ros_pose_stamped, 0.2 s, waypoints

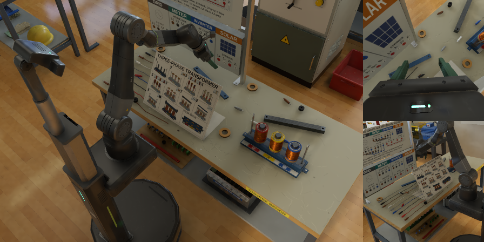R 647 -87 253, 43 -34 -84, -62 -79 0, 80. Base. Camera -434 -912 1437, 45 45 -77, 66 -75 -5
pose: {position: {x: 0.6466, y: -0.0868, z: 0.2532}, orientation: {x: 0.906, y: -0.312, z: 0.270, w: 0.095}}
gripper: {position: 0.0797}
base: {forward: 0.0000, left: 0.0000, turn_left: 0.000}

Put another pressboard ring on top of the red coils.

pose: {position: {x: 0.6662, y: 0.0128, z: 0.2292}, orientation: {x: 0.925, y: -0.249, z: 0.279, w: 0.073}}
base: {forward: 0.0000, left: -0.0003, turn_left: 0.000}
